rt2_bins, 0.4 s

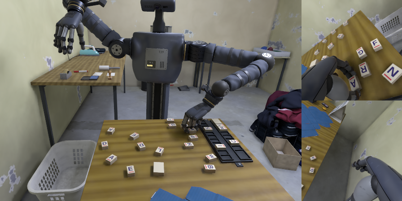R 478 -274 367, 0 0 -100, 100 0 0, 96, tips 15 -12 123, 21 106 124, 4 106 125, -13 107 122, -28 104 102. L 393 207 18, 0 0 -100, -39 92 0, 33, tips 15 -22 125, 23 -69 125, 6 -70 126, -10 -40 66, -22 -39 59. Base. Camera 1180 111 465, -92 -12 -38, -14 99 3

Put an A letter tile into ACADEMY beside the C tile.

0 128 128 128 128 128 128 0 128 128 128 128 128 128 128 128 128 128 128 128 128 128 128 130 129 141 128 127 132 211 128 124 127 128 129 127 128 128 127 128 128 126 128 128 126 128 128 128
